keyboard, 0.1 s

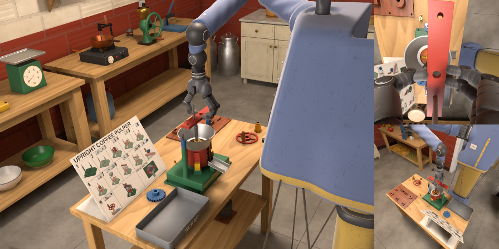R 11 756 1486, 1 100 -2, 83 -1 -56, 34, tips 0 -29 158, 15 28 159, -15 28 159. Base. Camera 1057, -3 47 88, 100 6 0

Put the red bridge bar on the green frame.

> a2 f1 w1 x15
